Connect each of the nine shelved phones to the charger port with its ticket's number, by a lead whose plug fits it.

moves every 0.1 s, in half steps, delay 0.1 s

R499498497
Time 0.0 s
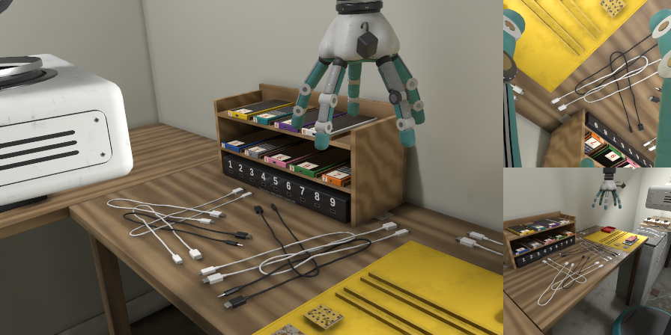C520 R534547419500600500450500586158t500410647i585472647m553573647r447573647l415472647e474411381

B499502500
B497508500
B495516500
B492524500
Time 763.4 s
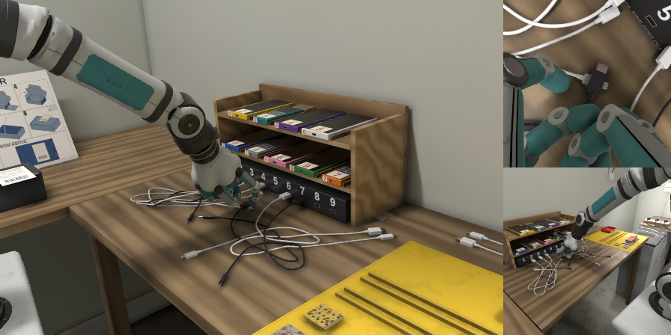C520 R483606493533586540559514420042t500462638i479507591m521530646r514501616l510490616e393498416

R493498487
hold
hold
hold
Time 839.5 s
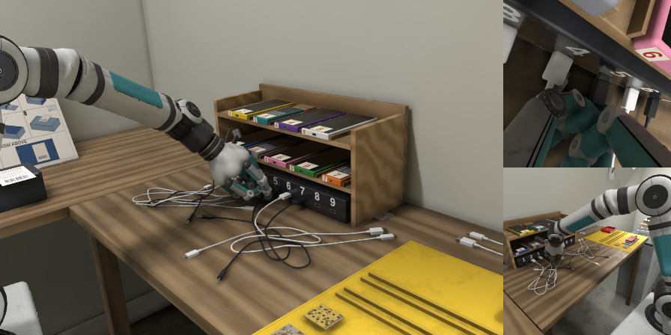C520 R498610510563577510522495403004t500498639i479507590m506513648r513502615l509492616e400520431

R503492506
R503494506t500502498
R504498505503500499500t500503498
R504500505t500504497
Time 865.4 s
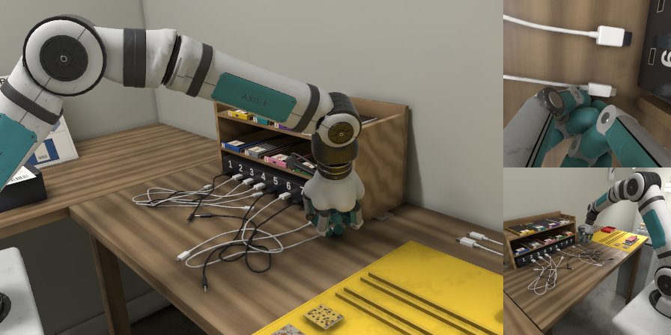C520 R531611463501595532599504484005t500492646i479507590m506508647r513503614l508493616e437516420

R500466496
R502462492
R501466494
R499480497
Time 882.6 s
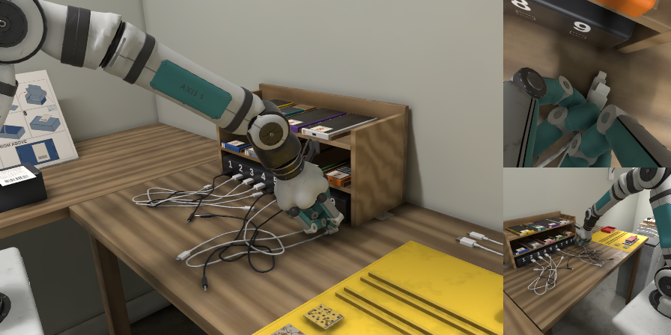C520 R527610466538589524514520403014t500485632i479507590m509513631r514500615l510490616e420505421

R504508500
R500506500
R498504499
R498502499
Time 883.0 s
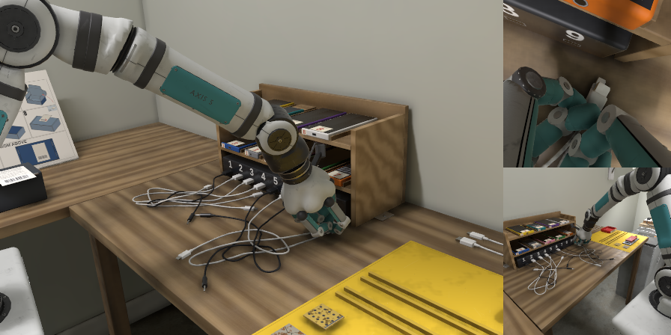C520 R529612467538589525515521403014t500485632i479507590m509513631r514500615l510490616e422506421

hold
hold
hold
Rt500503498r500498499l501502499
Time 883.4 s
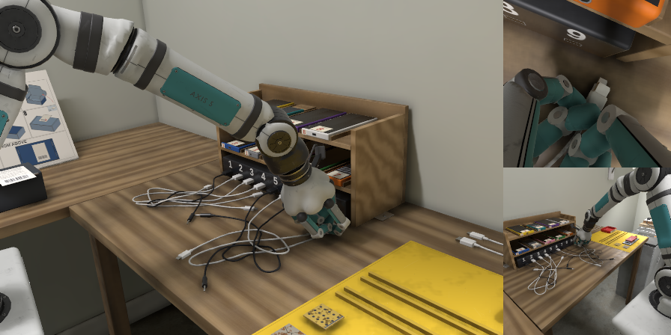C520 R529613467538589525515521403014t500485633i479507590m509513631r514500615l510490616e422506421

hold
hold
Rl501502499
hold
Rt500502499r500498499
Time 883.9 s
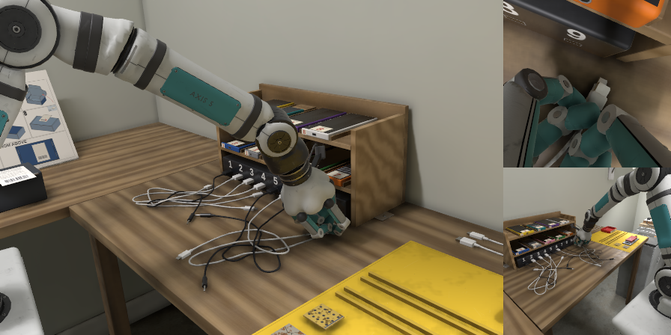C520 R529613467538589525515521403015t500485633i480507591m509513631r515500616l510489617e422506421

hold
hold
hold
Rt500499499m500499500
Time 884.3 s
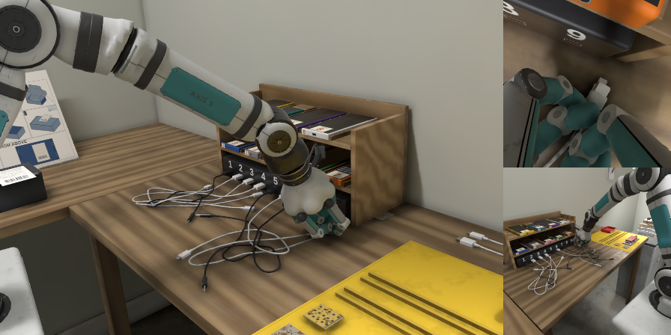C520 R529613467538589525515521403015t500485633i480507591m509513631r515500616l510489617e422506421

Rt500499500m501501501
Rt500499500m501501501
Rt500499500m501501501l501502499
Rt500499500m501501501
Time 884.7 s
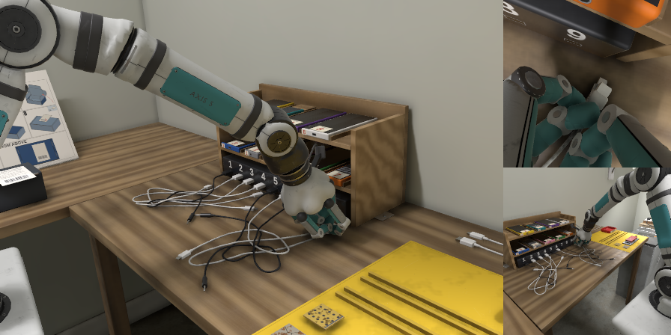C520 R529613467538589525515521403017t500483633i480507591m510514633r515500617l510489617e422506421

Rt500499500m501501501
Rt500499500m501501501
Rt500499500m501501501
Rt500499500m501501501
Rt500499500m501502501
Rt500499500
hold
Rt500487503m506508507r497486485l506514486
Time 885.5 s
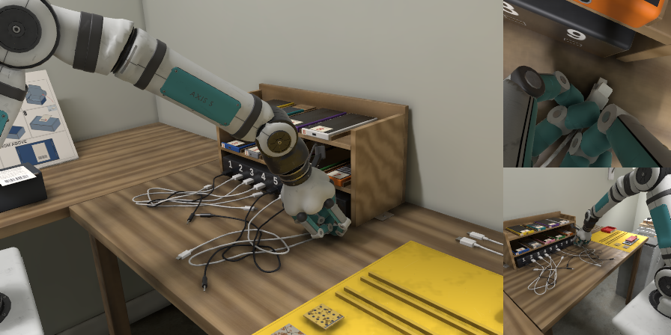C520 R529613467538589525515521403020t500481634i480507591m512517634r515501617l510489618e422506421

R499490497t500482504r497485483l506515484
R497482496m505507506r497485483l506514484
R491476495499502497500m504506505r497485483l506514484
R483476493497502494500m504505505l506514484
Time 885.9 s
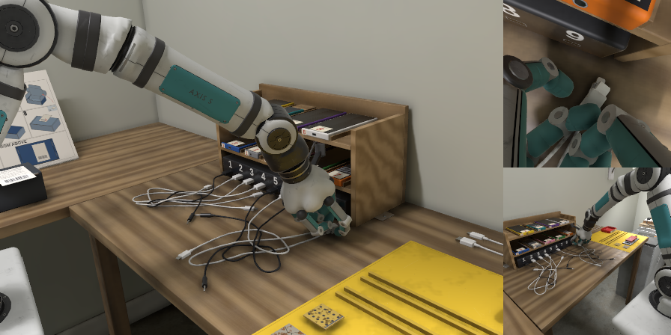C520 R528611467538589525515521403037t500465637i479507591m517524641r515500615l510490616e421506421

R474478490495502488500m504505504
R467484486493504484500
R470488488493504487500l506514484
R477492492494502490500
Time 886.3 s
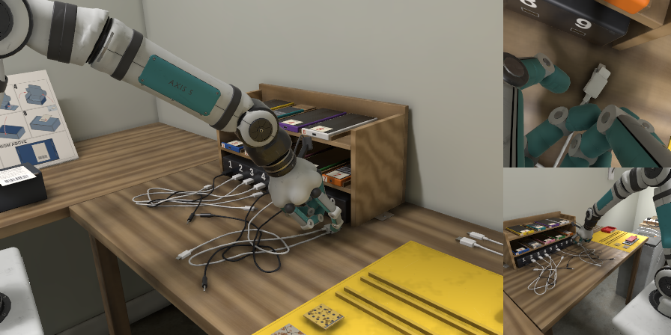C520 R524607465546587521514516402043t500463638i479507591m521529646r515500615l510490616e413502419

hold
R497498498
hold
hold
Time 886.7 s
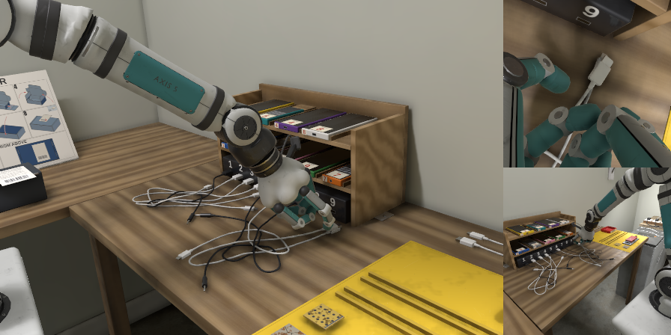C520 R521606464550585518514513402043t500463638i479507590m522530646r515500615l510490616e409500419

Rt500492502m493491501
R499498497t500513500m494492502
Rt500523499m494491501
Rm494492499
Rt500511500
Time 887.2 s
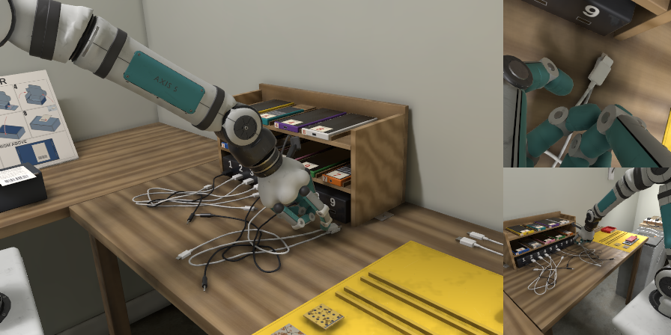C520 R521606464550585518514513402031t500472639i479507590m516523648r515500615l510490616e409500419

Rt500503502
Rt500500502
Rt500499502
Rt500499502
Rt500498502
Rt500498502
Rt500498502
Rt500488502m505506500
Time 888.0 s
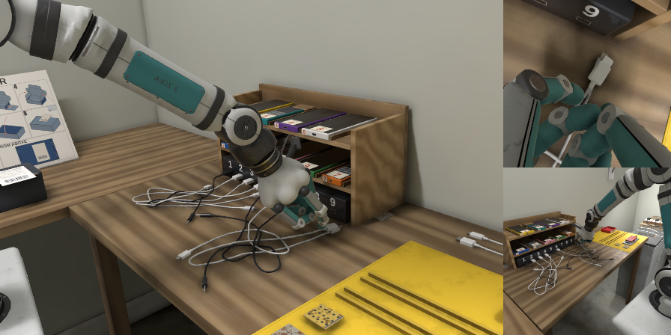C520 R521606464550585518514513402020t500481642i479507590m512517647r515500615l510490616e409500419

Rt500478502
Rt500477502
Rt500484501
Rt500492501
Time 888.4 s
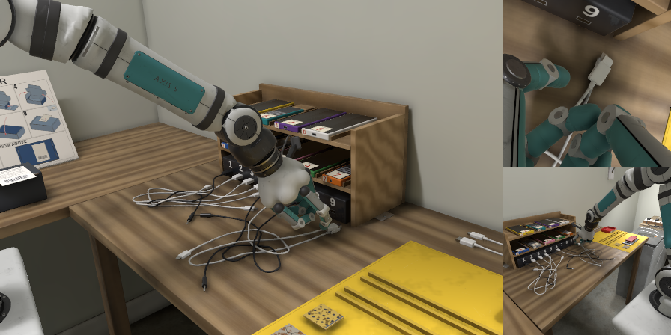C520 R521606464550585518514513402040t500459645i479507590m516522646r515500615l510490616e409500419

Rt500496501
hold
hold
Rt500499500
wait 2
Rt500505500m495494500
Rt500523500
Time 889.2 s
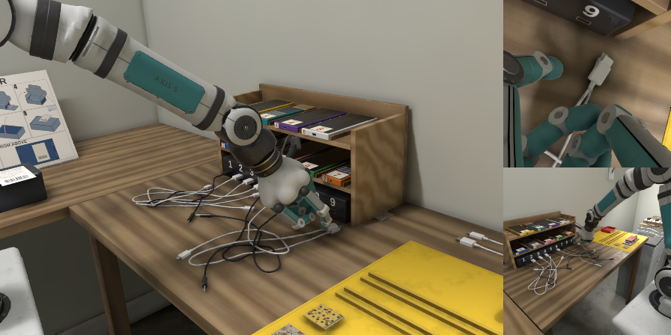C520 R521606464550585518514513402044t500452646i479507590m517523647r515500615l510490616e409500419

Rt500523500
hold
hold
hold
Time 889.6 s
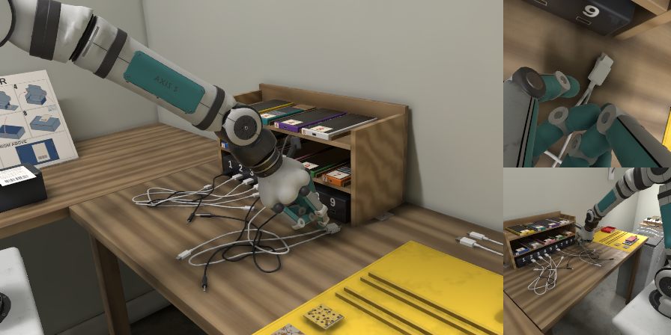C520 R521606464550585518514513402024t500475646i479507590m512517647r515500615l510490616e409500419

Rt500501500
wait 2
R502502501500508500500t500501499r499495496l502504496
R507504504498516499500
R511508509498522499500t500501499
R515512511498526499500t500501499r499496496l502504496
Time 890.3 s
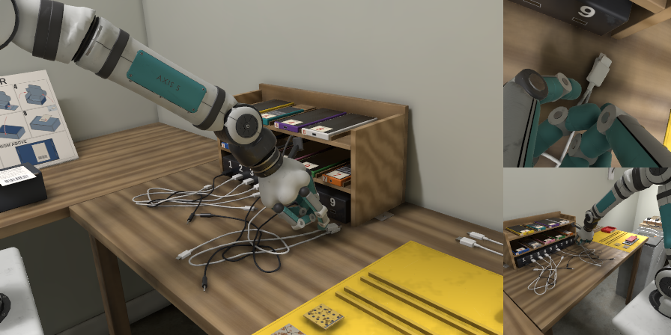C520 R522607464551585513506512401022t500477645i479507591m512517647r514500616l510490617e411501421

R511514509498520499500t500502499
R507514504498512499500
R504510500t500502499
R503508499t500501499
